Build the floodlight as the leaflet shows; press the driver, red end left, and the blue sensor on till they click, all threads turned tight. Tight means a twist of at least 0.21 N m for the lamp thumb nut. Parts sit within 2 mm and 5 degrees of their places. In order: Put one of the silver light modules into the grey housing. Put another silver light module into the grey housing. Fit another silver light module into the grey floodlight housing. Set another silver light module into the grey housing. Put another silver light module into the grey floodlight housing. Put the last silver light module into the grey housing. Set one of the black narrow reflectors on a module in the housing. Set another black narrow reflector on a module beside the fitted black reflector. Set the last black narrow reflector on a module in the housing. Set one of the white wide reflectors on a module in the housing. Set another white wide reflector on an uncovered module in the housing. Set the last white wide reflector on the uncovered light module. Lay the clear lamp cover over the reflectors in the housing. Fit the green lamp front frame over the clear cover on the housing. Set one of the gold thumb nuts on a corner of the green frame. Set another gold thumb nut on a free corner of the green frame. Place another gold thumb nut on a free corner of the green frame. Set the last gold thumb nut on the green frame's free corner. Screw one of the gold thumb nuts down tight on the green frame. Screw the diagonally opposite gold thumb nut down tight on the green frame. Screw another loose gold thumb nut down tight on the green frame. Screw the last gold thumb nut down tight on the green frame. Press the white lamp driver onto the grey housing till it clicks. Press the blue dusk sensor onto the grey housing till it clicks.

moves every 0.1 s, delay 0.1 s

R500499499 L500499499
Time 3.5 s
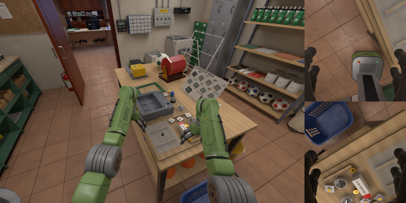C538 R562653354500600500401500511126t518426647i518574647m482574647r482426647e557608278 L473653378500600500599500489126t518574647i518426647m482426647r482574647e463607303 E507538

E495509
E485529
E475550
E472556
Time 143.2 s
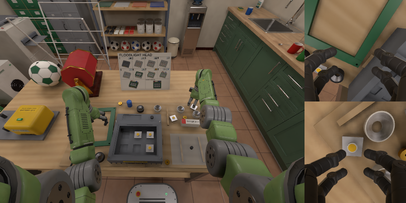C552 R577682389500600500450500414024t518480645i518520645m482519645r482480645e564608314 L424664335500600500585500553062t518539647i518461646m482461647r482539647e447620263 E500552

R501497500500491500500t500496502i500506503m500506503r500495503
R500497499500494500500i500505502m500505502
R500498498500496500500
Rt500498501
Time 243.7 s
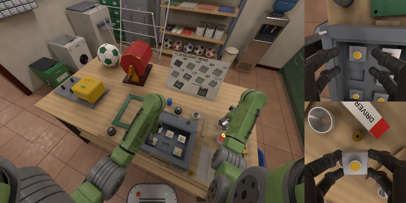C552 R617673341501600501405501469039t518473646i518527646m482527646r482473646e575633278 L502668322495599487540514590052t518534646i518466646m482466646r482533646e466622265 E500552

R448485485499512501500 L464492508508500497500
R448485485499512501500 L456497511504500498500
R448485485499511501500 L451503512
R448486485499511501500 L449509511
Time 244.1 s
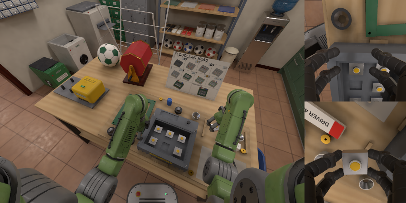C552 R593666334501600501401501487039t518473646i518527646m482527646r482473646e564633269 L485665326501600500540500591053t518534646i518466646m482465646r482534646e459625258 E500552

R448486487499512501500 L449515511
R447489492499512501500 L450518511
R447493497499512501500 L450519512
R448500498499511502500 L451519513
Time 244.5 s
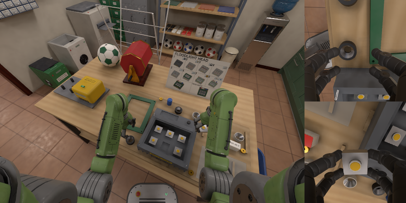C552 R572661330501600500400501504039t518473646i518527646m482527646r482473646e557627260 L464671331501600500540500591053t518534646i518466646m482465646r482534646e456627257 E500552

R449505495500511502500 L451519513
R452509485500510501500 L453518512
R455512475500510501500 L457516510
R456514471500510501500t500514496i499479494m499477492r499523492 L467512506
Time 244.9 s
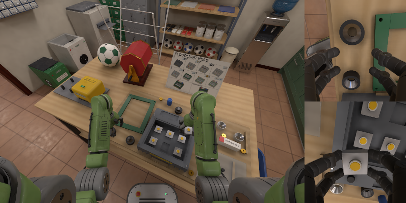C552 R551663326501600500402501519039t518473646i518527646m482527646r482473646e553628255 L444679336501600499540500591053t518534646i518466646m482465646r482534646e453630260 E500552

R456515472500510501500i499479494m499477492r499523492 L479507503
R455517477499510501500i499479494m499477492r499523492 L491503502
R455518482499510501500i499479494m499477492r499523492e502496489 Le501484498
R461521487499509501500i499479493m499477492r499523492 L500500500
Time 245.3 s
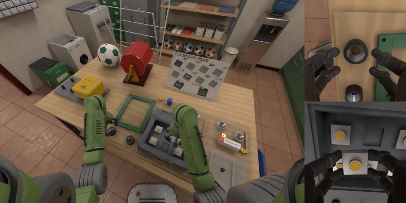C552 R533670316501600500406501533039t518473646i518527646m482527646r482473646e553635247 L437682339501600500540500591053t518534646i518466646m482465646r482534646e451631264 E500552

R470523490500507502500i499480494m499477493r499523493e502498494 Le501485496
R483520494i499480494m499477493r499522493
R492515496i499480494m499477493r499522493
R498508498i499480494m499477492r499522492 Le501495498
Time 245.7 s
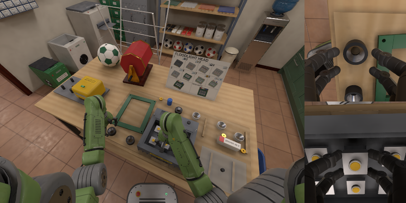C552 R523678312501600499408501540039t518473646i518527646m482527646r482473646e553633244 L436682338501600500540500591053t518534646i518466646m482465646r482534646e451628263 E500552

Ri499480494m499477492r499522492
Ri499480494m499477493r499522493
Ri499480494m499477492r499522493
Ri499480494m499477492r499522493
Ri499480494m499477492r499522493
R501500499i498480494m499477492r499522493 L501499499
R502500499i498480494m498477492r498522493 L502499499
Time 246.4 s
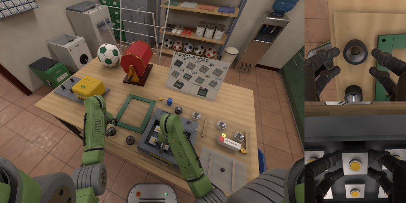C552 R522680312500600500408500540039t518473646i518527646m482527646r482473646e553635244 L436682339501600500540500591053t518534646i518466646m482465646r482534646e451627263 E500552

Ri498480494m498477492r498522493
Ri498480494m498477492r498522493
Ri498480494m498477492r498522493
Ri498480494m498477492r498522493
R500501499i498480494m498477492r498522493 L500502499
R500503499500501500500i498480494m498477492r498522493 L499506499
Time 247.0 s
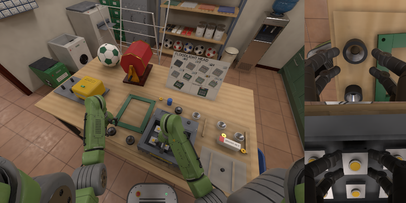C552 R522680312500600500408500540039t518473646i518527646m482527646r482473646e553635244 L437682339501600500540500591053t518534646i518466646m482465646r482534646e451627263 E500552

R500505499i498480494m498477492r498522493 L499511499501500501500
R500505499i498480494m498477492r498522493 L499515500
R500504499i498480494m498477492r498522493 L500515499
Ri498480494m498477492r498522493 L500514499
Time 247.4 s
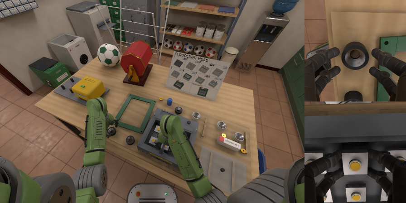C552 R522683312500600499409500541039t518473646i518527646m482527646r482473646e553636244 L436687339500600500540500591053t518534646i518466646m482465646r482534646e451629263 E500552

Ri498480494m498477492r498522493 L500510499
Ri498480494m498477492r498522493
Ri498480494m498477492r498522493
Ri498480494m498477492r498522493
Ri498480494m498477492r498522493 Lt500495500i500505500m500504500r500496500
Ri498480494m498477492r498522493
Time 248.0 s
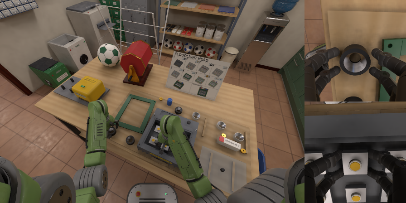C552 R522683312500600500409500541039t518473646i518527646m482527646r482473646e553636244 L436690339500600501540500591053t518534646i518466646m482465646r482534646e451631263 E500552

Ri498480494m498477492r498522493 Li500505500m500504500r500496500
Ri498480494m498477492r498522493 Lt500496500i500505500m500504500r500496500
Ri498480494m498477492r498522493 Lt500496500m500504500r500496500
Ri498480494m498477492r498522493 Lm500504500
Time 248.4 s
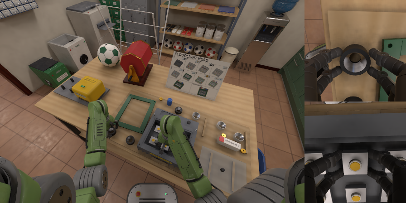C552 R522683312500600500409500541039t518473646i518527646m482527646r482473646e553636244 L436690339500600501541500591042t518529646i518471646m482470646r482530646e451631263 E500552

Ri498480494m498477492r498522493 Lt500495499i500508498m500507499r500493499
Ri498480494m498477492r498522493 Lt500488496i500519494m500517495r500483495
Ri498480494m498477492r498522493 Lt500483494i500525491m500523492r500476492
Ri498480494m498477492r498522493 Lt500488496i500518494m500517495r500483495
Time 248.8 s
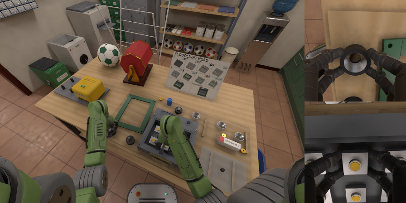C552 R522683312500600500409500541039t518473646i518527646m482527646r482473646e553636244 L436690339500600501541500591035t519525646i518475646m482474646r482526646e451631263 E500552

Rt501514496i498480494m498477492r498522493 Lt500493498i500512497m500510497r500489497
Ri498480494m498477492r498522493 Lt500494499i500511498m500509498r500491498
Ri498480494m498477492r498522493 Li500510498m500508498
Rt500514496i498480494m498477492r498522493 Lr500491498
Ri498480494m498477492r498522493 L500494499t500494498i500510497m500507498
